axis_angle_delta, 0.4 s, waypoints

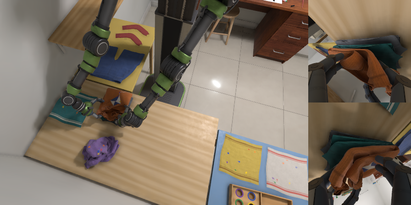R 543 -264 77, -55 37 -75, -80 -51 33, 73, tips 0 -46 145, 12 44 147, -12 44 147. L 521 -124 76, -53 -49 -69, 84 -42 -35, 73, tips 0 46 145, 12 -44 147, -12 -44 147. Base. Camera 785 203 1081, -38 -14 -91, -38 93 1

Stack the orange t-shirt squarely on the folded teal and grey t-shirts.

right position: 5.8 1.4 0.1; rotation: 0.15 -0.99 0.05 24.4; gripper: 7.3; thumb: 0.0 0.0 0.0; index: 0.0 0.0 0.0; middle: 0.0 0.0 0.0
left position: 6.6 -1.2 0.1; rotation: 0.09 -1.00 0.02 26.8; gripper: 7.3; thumb: 0.0 0.1 0.0; index: 0.0 0.0 0.0; middle: 0.0 0.0 0.0
base: 0.0 0.0 0.0
